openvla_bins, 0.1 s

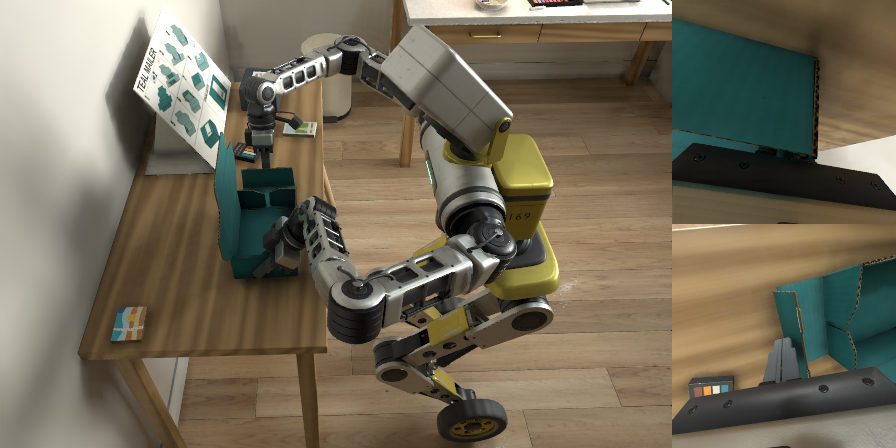R -175 -132 1407, 3 86 50, 7 50 -86, 0. L -167 97 1217, -63 55 55, 6 74 -67, 14. Base. Camera 985, 0 -68 -73

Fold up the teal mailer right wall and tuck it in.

128 132 132 132 128 128 12 128 128 128 128 128 128 32 128 128 128
